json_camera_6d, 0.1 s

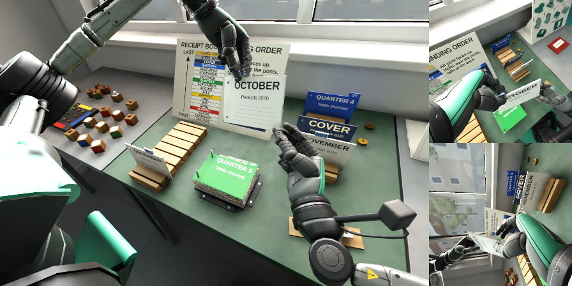R 133 -21 388, -53 -80 29, 68 -19 70, 14, tips 15 33 124, 24 63 125, 6 63 125, -10 41 65, -21 39 59. L 55 -148 431, 19 97 13, -68 23 -70, 0, tips 15 -40 124, 24 -53 126, 6 -53 125, -10 -42 56, -22 -42 51. Base. Head 38 36. Camera 1239, -12 -71 -70
{"right": {"position": [0.133, -0.021, 0.388], "rotation": [0.507, -0.568, -0.648, 0.683, -0.195, 0.704], "gripper": 0.014, "thumb": [0.015, 0.033, 0.124], "index": [0.024, 0.063, 0.125], "middle": [0.006, 0.063, 0.125], "ring": [-0.010, 0.041, 0.065], "little": [-0.021, 0.039, 0.059]}, "left": {"position": [0.055, -0.148, 0.431], "rotation": [0.705, -0.046, -0.708, -0.683, 0.226, -0.695], "gripper": 0.000, "thumb": [0.015, -0.040, 0.124], "index": [0.024, -0.053, 0.126], "middle": [0.006, -0.053, 0.125], "ring": [-0.010, -0.042, 0.056], "little": [-0.022, -0.042, 0.051]}, "base": [0.000, 0.000, 0.000], "head": [0.663, 0.623]}

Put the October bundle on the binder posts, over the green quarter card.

{"right": {"position": [0.124, -0.033, 0.392], "rotation": [0.511, -0.566, -0.647, 0.685, -0.187, 0.705], "gripper": 0.010, "thumb": [0.016, 0.035, 0.123], "index": [0.023, 0.061, 0.125], "middle": [0.006, 0.061, 0.125], "ring": [-0.010, 0.041, 0.065], "little": [-0.021, 0.039, 0.059]}, "left": {"position": [0.055, -0.148, 0.431], "rotation": [0.705, -0.047, -0.708, -0.683, 0.225, -0.695], "gripper": 0.000, "thumb": [0.018, -0.063, 0.114], "index": [0.021, -0.042, 0.120], "middle": [0.006, -0.043, 0.119], "ring": [-0.010, -0.042, 0.056], "little": [-0.021, -0.041, 0.051]}, "base": [0.000, 0.000, 0.000], "head": [0.662, 0.623]}
